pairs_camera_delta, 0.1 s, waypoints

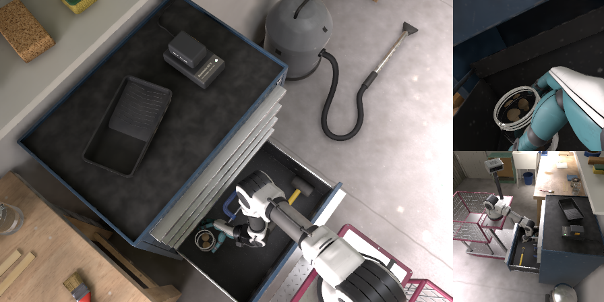R -83 366 1549, -69 61 39, -55 -79 27, 96, tips 15 -10 123, 21 101 126, 4 104 125, -12 104 121. Camera 1673, -1 -32 -95

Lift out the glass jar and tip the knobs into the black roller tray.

position x=-7 y=+6 z=+4 rotation rx=-0.6 ry=+0.1 rz=+0.6 thumb thumb_x=+0 thumb_y=+0 thumb_z=+1 index index_x=+0 index_y=+4 index_z=-1 middle middle_x=+0 middle_y=+0 middle_z=+0 ring ring_x=+0 ring_y=+0 ring_z=+0
